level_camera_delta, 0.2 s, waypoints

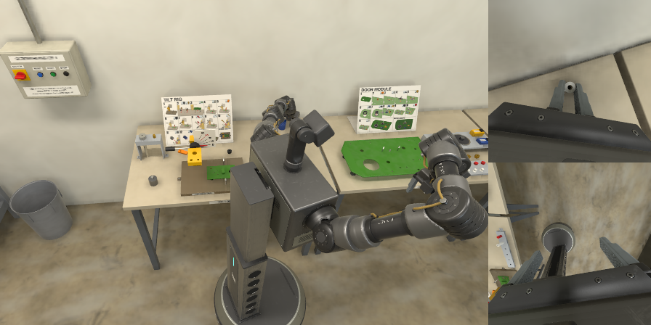R 640 848 663, 0 100 0, 39 0 -92, 110. L 363 1322 1728, 21 85 49, 92 0 -40, 18. Base. Camera 1341, 2 71 70, 100 -3 0

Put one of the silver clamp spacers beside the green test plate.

R500500500 L494458494498509506492 B500500500
